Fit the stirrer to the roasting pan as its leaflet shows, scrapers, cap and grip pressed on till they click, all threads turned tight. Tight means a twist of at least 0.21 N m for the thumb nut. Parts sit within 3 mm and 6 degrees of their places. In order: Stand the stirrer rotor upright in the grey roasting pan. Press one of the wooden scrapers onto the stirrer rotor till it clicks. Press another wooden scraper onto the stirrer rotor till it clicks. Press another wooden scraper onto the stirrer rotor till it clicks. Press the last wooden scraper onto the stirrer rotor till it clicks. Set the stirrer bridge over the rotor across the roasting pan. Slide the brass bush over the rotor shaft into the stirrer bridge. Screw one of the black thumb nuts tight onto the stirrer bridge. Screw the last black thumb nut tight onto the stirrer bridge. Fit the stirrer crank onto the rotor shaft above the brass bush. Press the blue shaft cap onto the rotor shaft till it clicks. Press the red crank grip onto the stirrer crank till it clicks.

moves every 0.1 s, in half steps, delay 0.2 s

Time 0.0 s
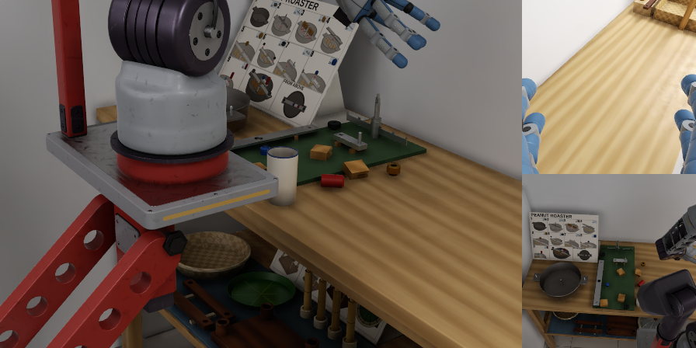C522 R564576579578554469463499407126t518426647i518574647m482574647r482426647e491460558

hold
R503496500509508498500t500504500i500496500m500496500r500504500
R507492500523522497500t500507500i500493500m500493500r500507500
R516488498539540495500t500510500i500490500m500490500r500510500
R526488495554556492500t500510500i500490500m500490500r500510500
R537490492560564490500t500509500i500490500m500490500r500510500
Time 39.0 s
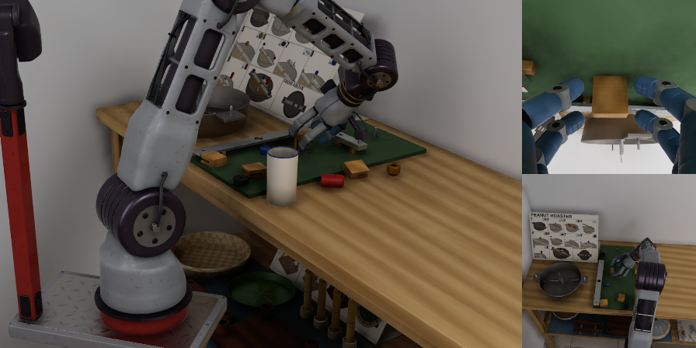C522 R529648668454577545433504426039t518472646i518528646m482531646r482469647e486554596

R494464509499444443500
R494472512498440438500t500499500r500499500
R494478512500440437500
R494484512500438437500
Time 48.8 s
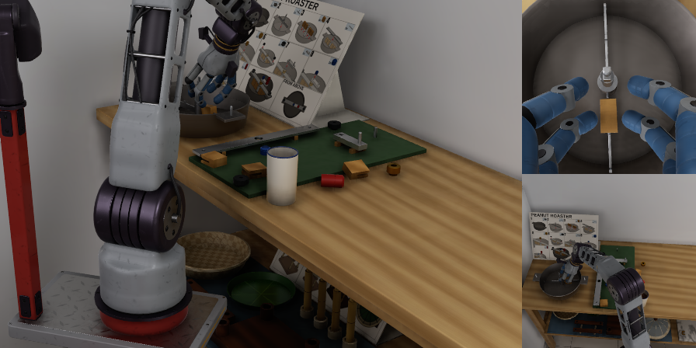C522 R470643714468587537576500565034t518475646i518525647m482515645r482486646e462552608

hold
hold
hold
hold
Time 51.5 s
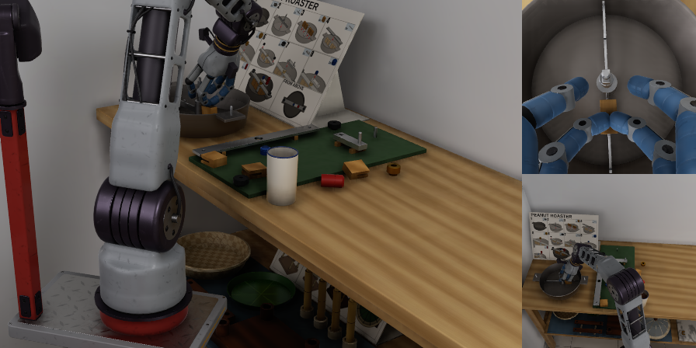C522 R470644714469587537576500565034t518475646i518525647m482506644r482494643e462552608

R495542504m500486494r500513495
R495544504m500487496r500512497
R496540501m500489498r500510500
R497532500m500490500r500509501
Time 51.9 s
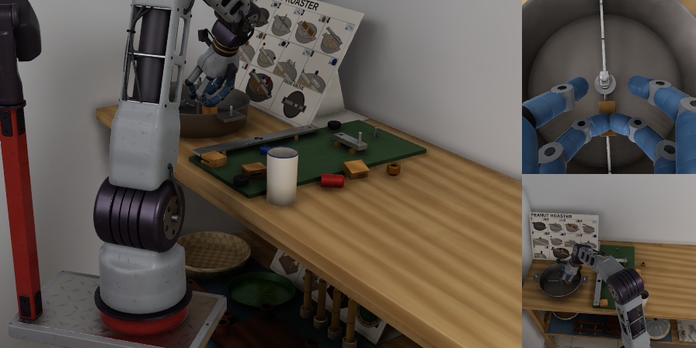C522 R470645715470588538576499564034t518475646i518525647m482506642r482495641e462552609

R496522498m500491501
R499512498
R499504498
R499498498m500495497r500503498
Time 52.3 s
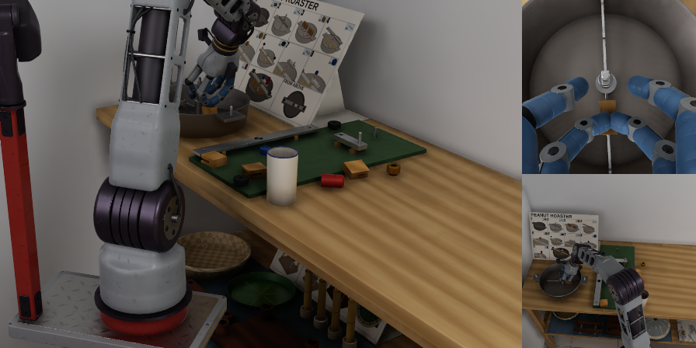C522 R470644714470588537576499565034t518475646i518525647m482506645r482496644e462552608

R500494500
hold
Rr500505497
hold
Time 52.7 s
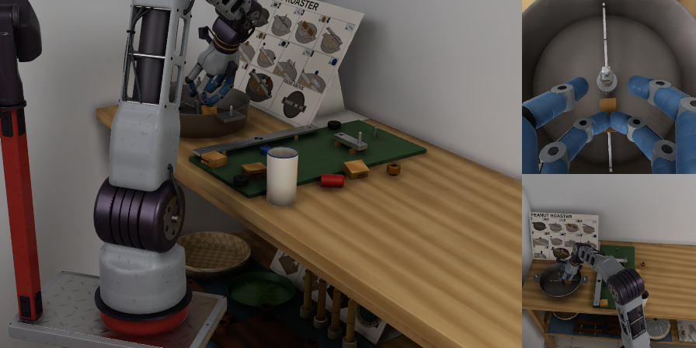C522 R470643714469587537576500565034t518475646i518525647m482507644r482494644e462552608

hold
R497502500t500501500i500499500m500518502r500481502
R497506500i500501500
R497506500
Ri500501500r500492501
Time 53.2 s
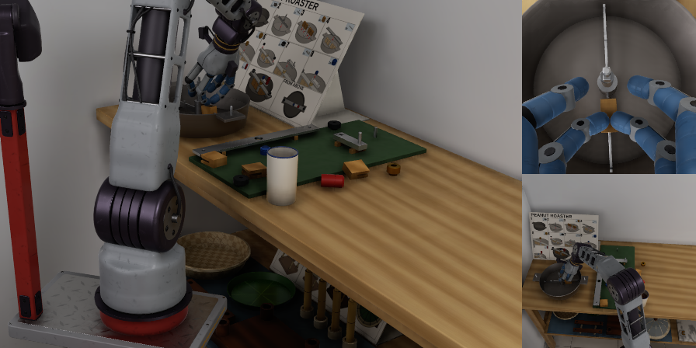C522 R470643714468587537576500565033t518475646i518525647m482513645r482487645e462552608

R500502500t500499500
hold
R500504500
hold
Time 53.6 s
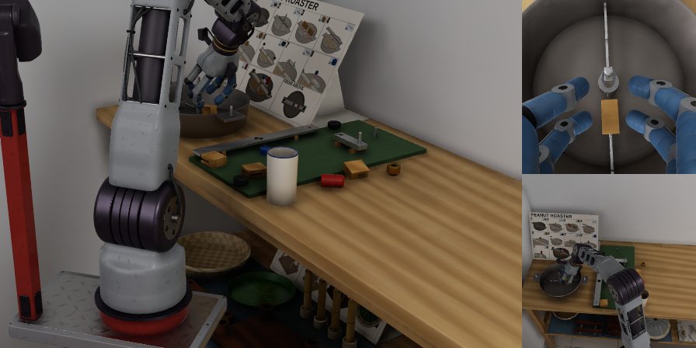C522 R470644714468587537576500565034t518475646i518525647m482524646r482475646e462552608

R500506500
R500508500
R500514500
R500518500
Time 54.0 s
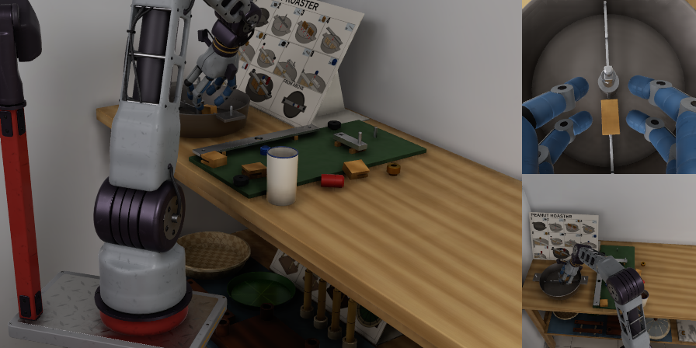C522 R470645714468587537576500565035t518475646i518525647m482525646r482475646e462552608

R500520500
R500516500
R500510500
hold
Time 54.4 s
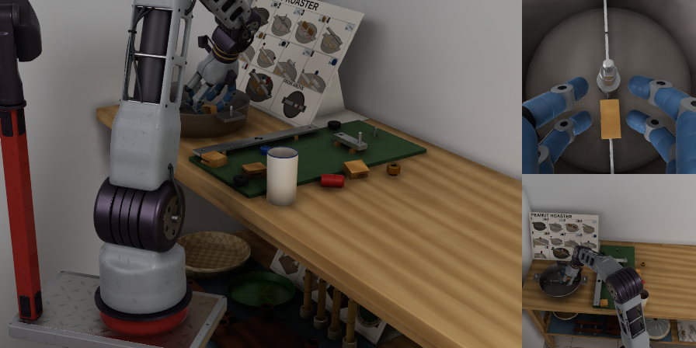C522 R470649714468587537576500565035t518475646i518525647m482525646r482475646e463553610

hold
hold
Rm500489500r500510501
Rm500482494r500518494
Rm500482494r500518494
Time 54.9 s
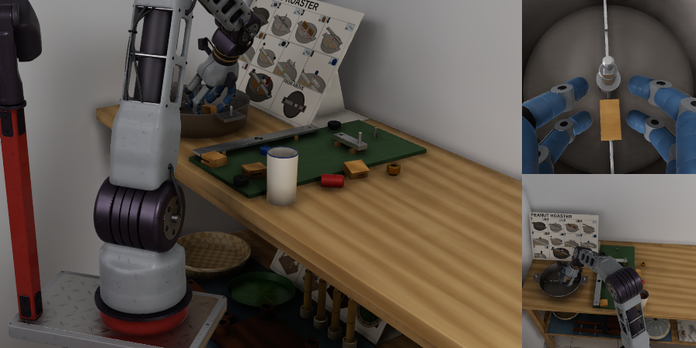C522 R470649714468587537576500565035t518475646i518525647m482524646r482475647e463553610

Rm500483492r500518492
Rm500483492r500517492
hold
hold
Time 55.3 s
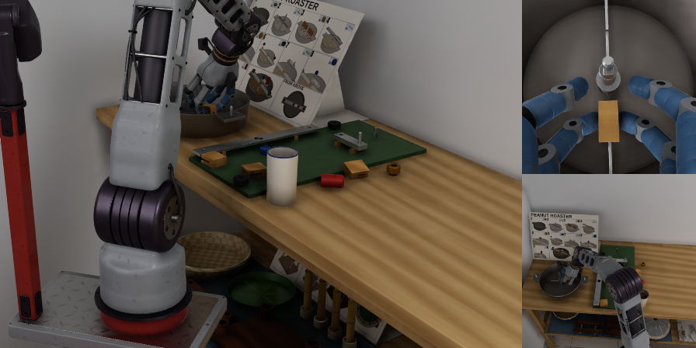C522 R470649714468587537576500565035t518475646i518525647m482514644r482485645e463553610

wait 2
Rm500508498r500495498
Rr500492498
Rm500508498r500492498
Rm500511500r500489500
Rm500506503r500495503
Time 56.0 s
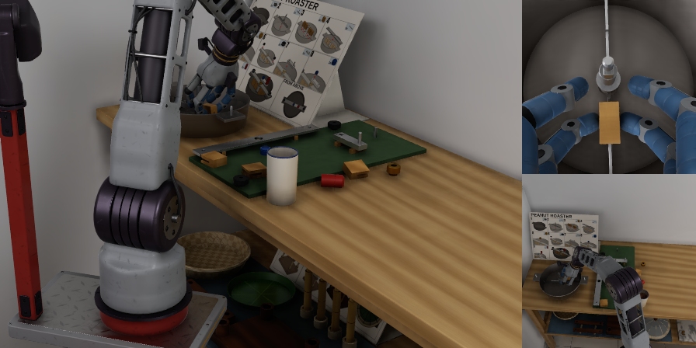C522 R470649714468587537576500565035t518475646i518525647m482520642r482481642e463553610

Rm500501503r500499503
Rm500498503r500501503
Rm500498502
hold
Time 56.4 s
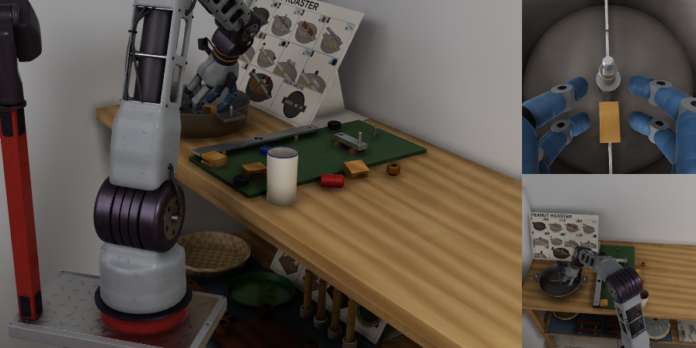C522 R470649714468587537576500565035t518475646i518525647m482527644r482474645e463553610

hold
R500478500
R502460499
R502468499
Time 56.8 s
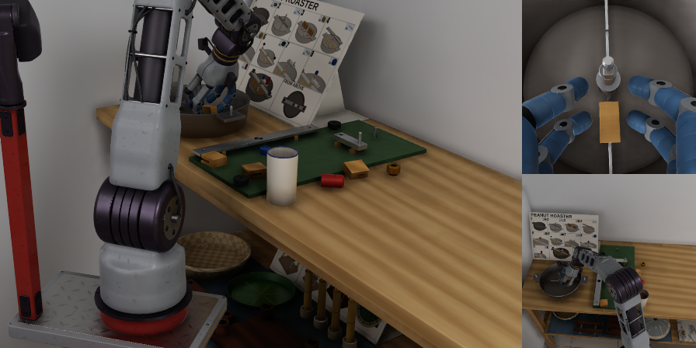C522 R470648714468587537576500565035t518475646i518525647m482525646r482475646e462552609

R504486499
hold
hold
hold
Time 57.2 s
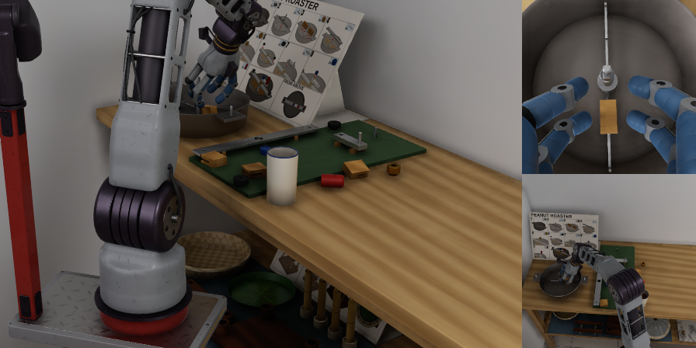C522 R470643714468587537576500565035t518475646i518525647m482525646r482475646e462552607

Rm500491501r500509501
Rm500487498r500513498
Rm500486498r500514498
Rm500485496r500514496
Rm500487497r500513497
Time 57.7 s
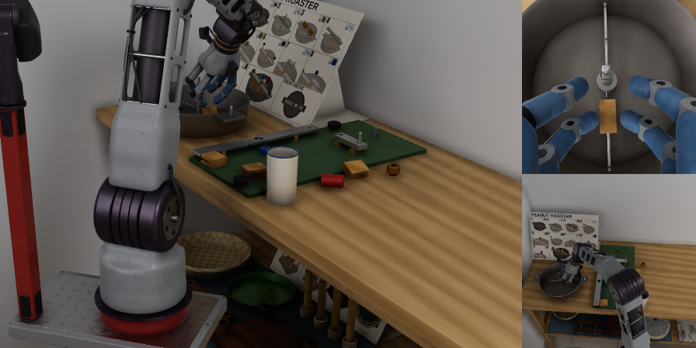C522 R470643714468587537576500565035t518475646i518525647m482516646r482484646e462552608

hold
Rr500506498
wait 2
R500504500
R500510500
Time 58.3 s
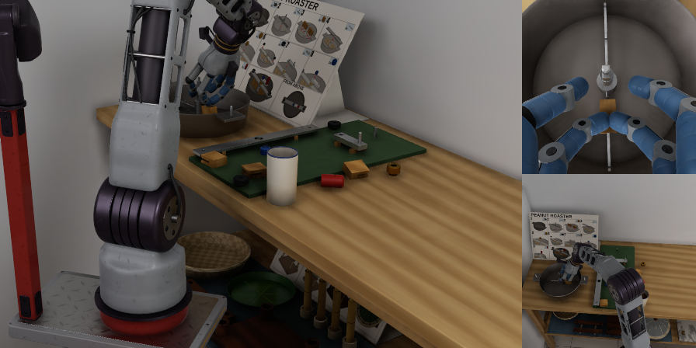C522 R470643714468587537576500565035t518475646i518525647m482506644r482494644e462552608

R498516501
R497520502
R497526502m500491495r500510496
R497528502m500486494r500513495
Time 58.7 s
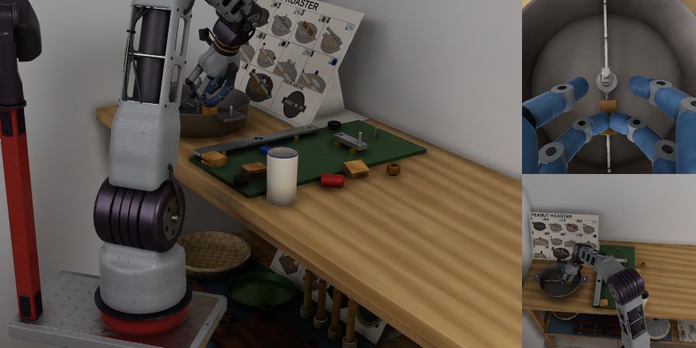C522 R470644714469587537576500565035t518475646i518525647m482506644r482494643e462552608

R497530502m500486494r500512496
Rm500487495r500511498
R497522500m500488496r500510499
R499514498m500489497r500509500
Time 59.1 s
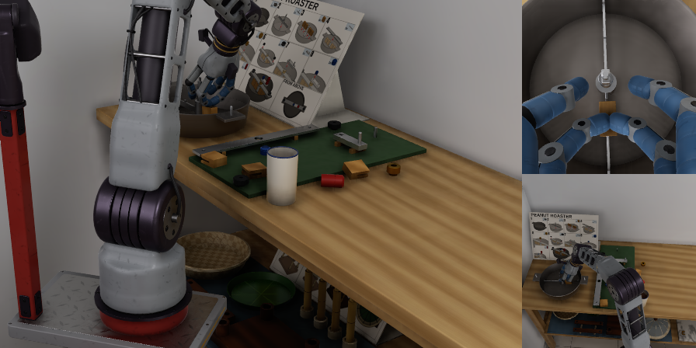C522 R470644714469588537576499565035t518475646i518525647m482506642r482495642e462552608

R499508498
R502502499m500494498r500505498
R500496500r500506497
R500492500r500505497
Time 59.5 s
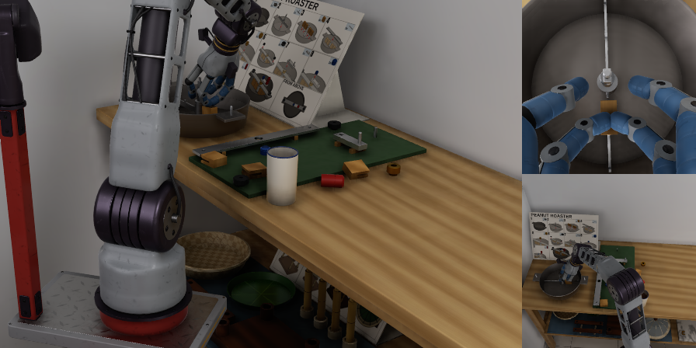C522 R470644714469588537576500565035t518475646i518525647m482507644r482496644e462552608

R500492500r500504497
hold
hold
R500506500r500505498
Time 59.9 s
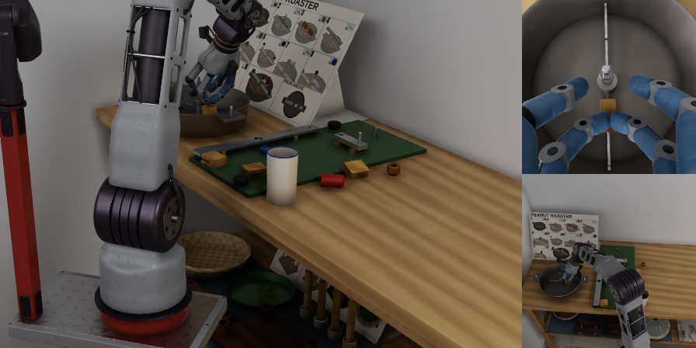C522 R470643714468587537576500565035t518475646i518525647m482507644r482494644e462552607

R500514500
R498522501
R497528502m500493498r500506498
R495536504m500488495r500510496
R495542504m500487495r500513496
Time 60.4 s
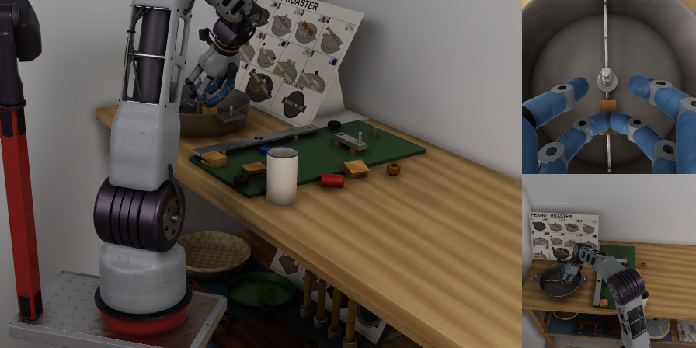C522 R470644714469587538576500565035t518475646i518525647m482507643r482494643e462552608

R495542504m500487496r500511497
Rm500489499r500510500
R497530500m500491500r500509501
R496520498m500491501
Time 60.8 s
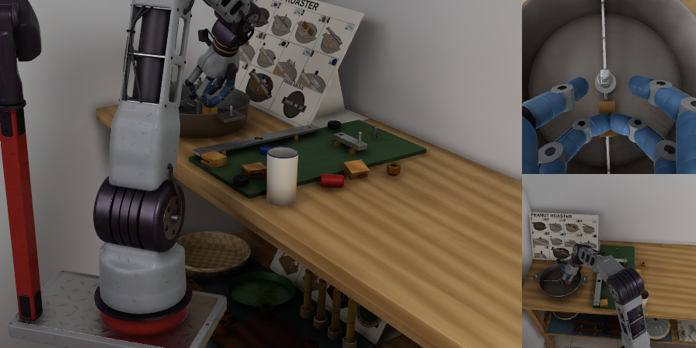C522 R470645715470588538576499564035t518475646i518525647m482506642r482495641e462552608

R499512498
R499504498
R499498498m500495497r500503497
R500494500
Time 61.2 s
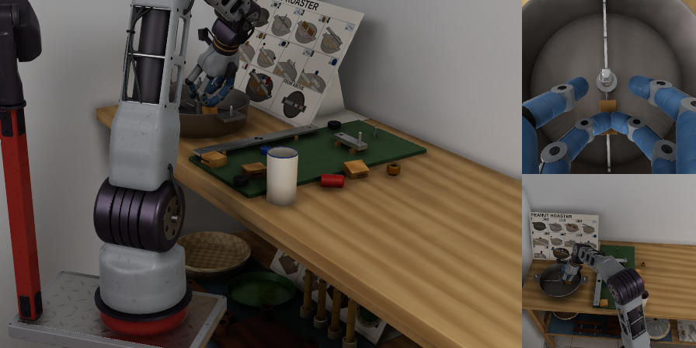C522 R470644714469588537576500565035t518475646i518525647m482506645r482496645e462552608

R500494500
hold
hold
hold
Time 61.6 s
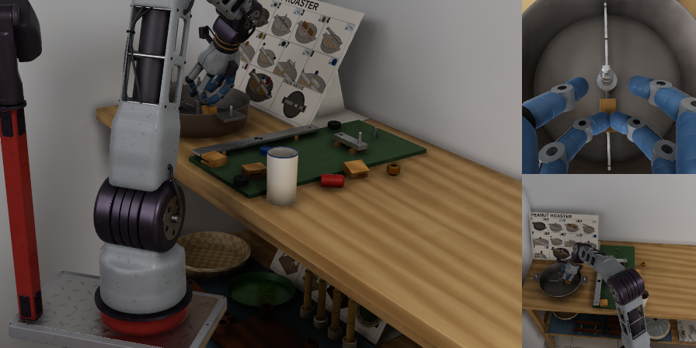C522 R470643714469587537576500565035t518475646i518525647m482506644r482494644e462552607

R498504501t500501500i500499500m500518502r500482503
R497508502m500519502r500481503
hold
R498504501
Rt500499500
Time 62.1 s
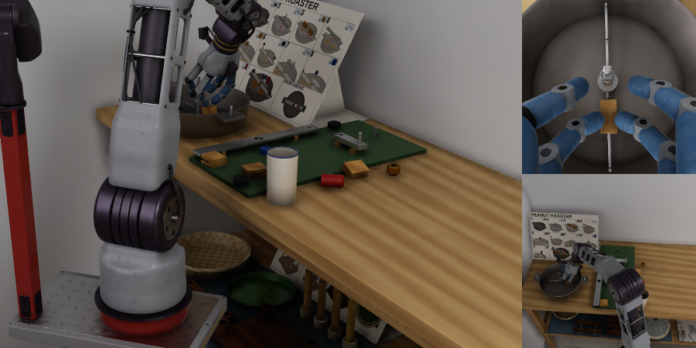C522 R470643714468587537576500565033t518475646i518525647m482517646r482483646e462552608

R500504500
hold
R500504500
R500506500
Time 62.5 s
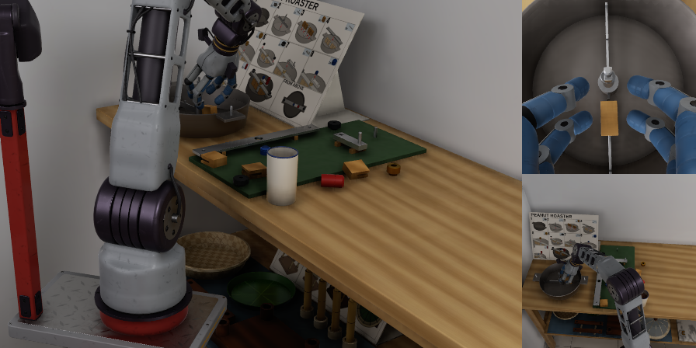C522 R470644714468587537576500565034t518475646i518525647m482525646r482475647e462552608

R500508500
R500514500
R500518500
R500520500
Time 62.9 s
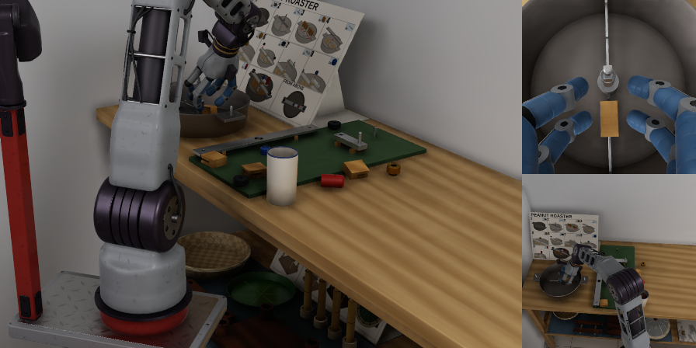C522 R470646714468587537576500565034t518475646i518525647m482525646r482475647e462552609

R500516500
R500508500
R500502500
hold
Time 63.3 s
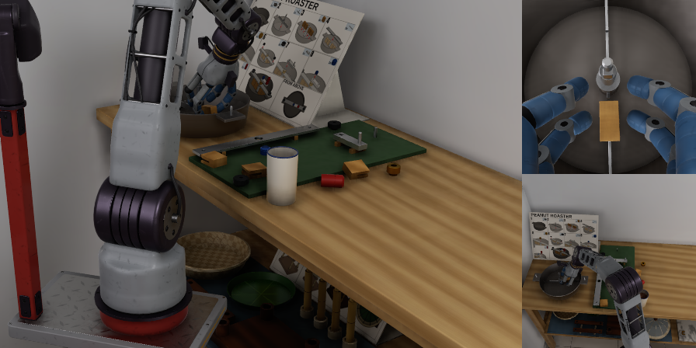C522 R470649714468587537576500565034t518475646i518525647m482525646r482475647e463553610

hold
Rm500490501r500510500
Rm500482494r500518494
Rm500482494r500518494
Rm500482492r500517492
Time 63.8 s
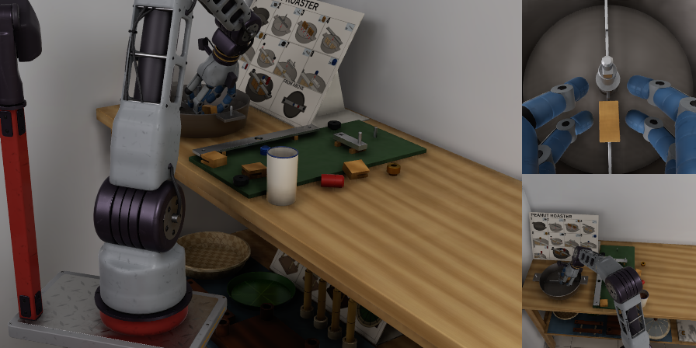C522 R470649714468587537576500565034t518475646i518525647m482517646r482483646e463553610

Rm500483492r500517492
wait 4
Rm500508498r500492498
hold
Rm500508498r500492498
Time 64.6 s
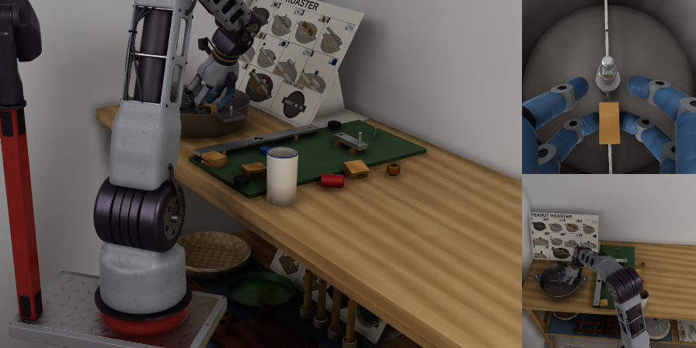C522 R470649714468587537576500565034t518475646i518525647m482515643r482485644e463553610

Rm500511501r500489501
Rm500505503r500495503
Rm500501503r500499503
Rm500498503r500502503
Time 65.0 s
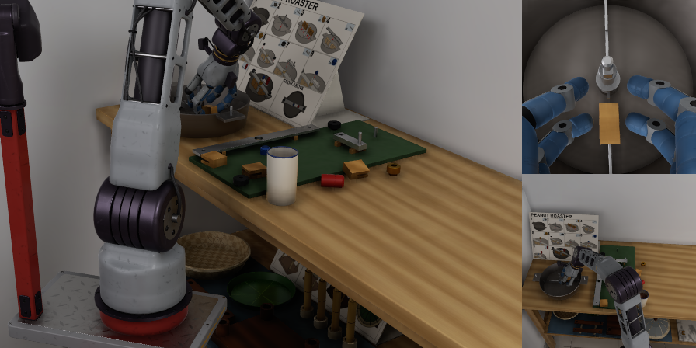C522 R470649714468587537576500565034t518475646i518525647m482526643r482474643e463553610

hold
hold
hold
R500480500
R502462499
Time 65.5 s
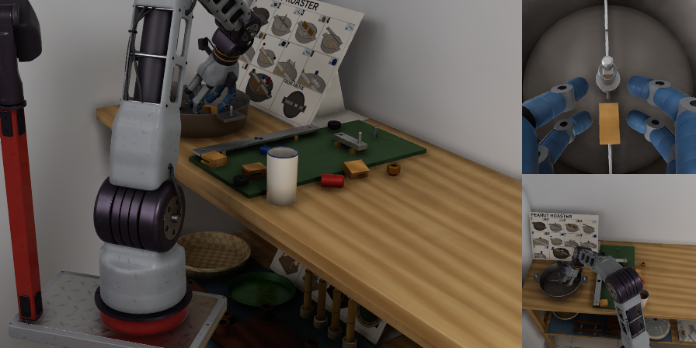C522 R470649714468587537576500565034t518475646i518525647m482525646r482475646e463553610

R503466498i500501500
R505486496
R503494498
hold
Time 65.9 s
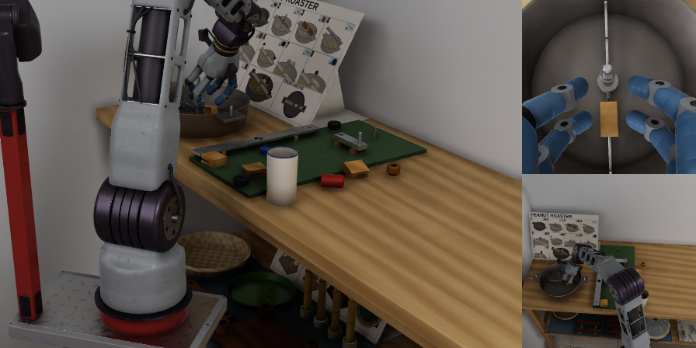C522 R470644714468587537576500565034t518475646i518525647m482524646r482476646e462552607

hold
hold
Rm500489500r500511500
Rm500487498r500514498
Rm500486497r500514497
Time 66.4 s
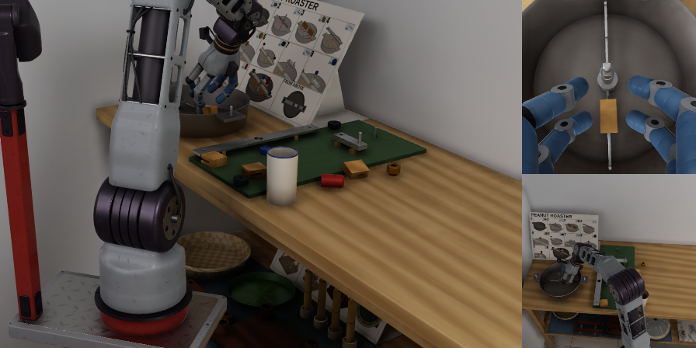C522 R470643714468587537576500565035t518475646i518525647m482524646r482476646e462552607

Rm500486496r500514496
Rm500488497r500512497
hold
hold
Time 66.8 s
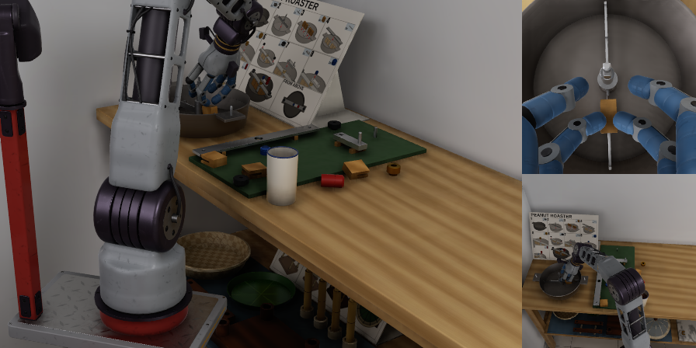C522 R470643714468587537576500565035t518475646i518525647m482507643r482493643e462552607

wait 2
R500504500
R500510500
R500516500
R498520501r500506497
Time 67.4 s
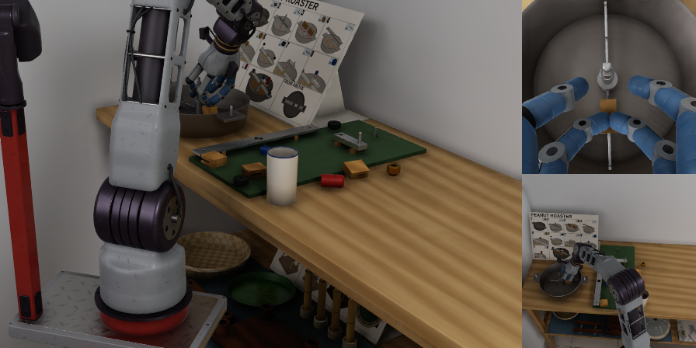C522 R470644714468587537576500565035t518475646i518525647m482506644r482494644e462552608

R498526501m500491496r500510495
R497530502m500486494r500514493
R497530502m500487495r500514494
Rm500488497r500512496
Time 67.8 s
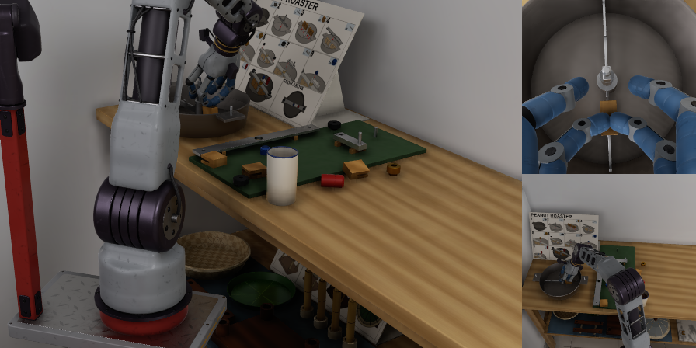C522 R470644714469587538576499565035t518475646i518525647m482507643r482494643e462552608

R497522500m500489498r500511498
R499514498m500490499r500510499
R500508497
R500504497m500495498r500504498
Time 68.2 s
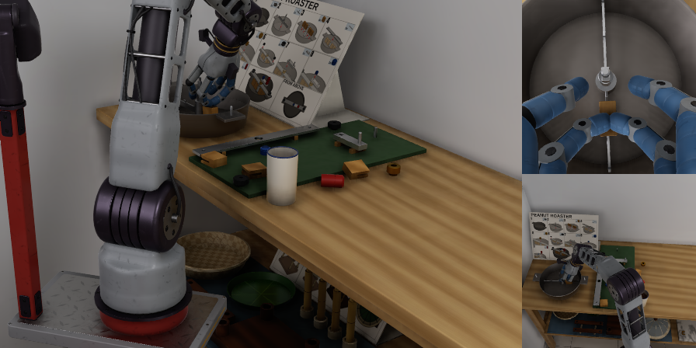C522 R471644714469588537576499565035t518475646i518525647m482506643r482495642e462552608

R499498498r500504498
R499492498
R500492500
hold
